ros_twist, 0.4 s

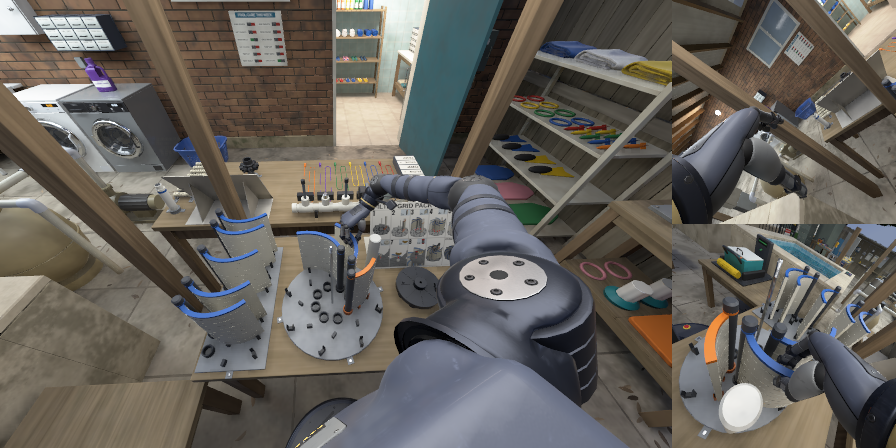R 461 -423 973, -22 16 -96, 34 94 8, 5, tips 16 34 124, 24 54 125, 6 54 125, -10 43 56, -22 42 51. L 749 288 1282, 50 -4 -87, -75 49 -45, 96, tips 15 12 123, 21 -106 124, 4 -106 125, -13 -107 122, -28 -104 102. Base. Head -40 46. Camera 112 -52 1592, 53 -45 -72, -64 -77 0

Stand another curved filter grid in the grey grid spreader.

right_twist: {linear: {x: 0.000, y: 0.000, z: 0.002}, angular: {x: 0.00, y: 0.00, z: 0.00}}
right_gripper: {position: 0.013}
right_thumb: {thumb_x: -0.005, thumb_y: -0.083, thumb_z: 0.036}
right_index: {index_x: 0.010, index_y: 0.050, index_z: 0.020}
right_middle: {middle_x: 0.003, middle_y: 0.055, middle_z: 0.030}
right_ring: {ring_x: 0.000, ring_y: 0.000, ring_z: 0.000}
right_little: {little_x: 0.000, little_y: 0.000, little_z: 0.000}
left_twist: {linear: {x: 0.000, y: 0.000, z: 0.000}, angular: {x: 0.00, y: 0.00, z: 0.00}}
left_gripper: {position: 0.096}
left_thumb: {thumb_x: 0.000, thumb_y: 0.000, thumb_z: 0.000}
left_index: {index_x: 0.000, index_y: 0.000, index_z: 0.000}
left_middle: {middle_x: 0.000, middle_y: 0.000, middle_z: 0.000}
left_ring: {ring_x: 0.000, ring_y: 0.000, ring_z: 0.000}
left_little: {little_x: 0.000, little_y: 0.000, little_z: 0.000}
cmd_vel: {linear: {x: 0.000, y: 0.000}, angular: {z: 0.000}}
head: {pan: 0.00, tilt: 0.00}
